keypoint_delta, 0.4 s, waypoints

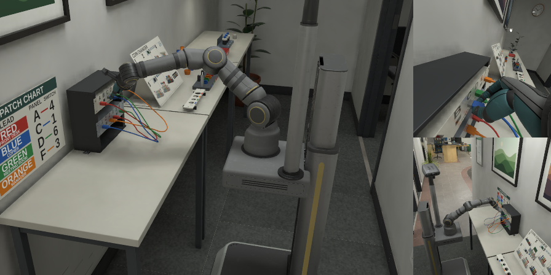R -367 597 1583, -58 80 14, 22 -2 98, 2, tips 13 29 104, 14 49 105, 5 38 52. Base. Camera 797, 1 44 90, 100 -2 0

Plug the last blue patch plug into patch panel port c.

R491501498502500504500500495t505529485i506470483m500500500 B500500500
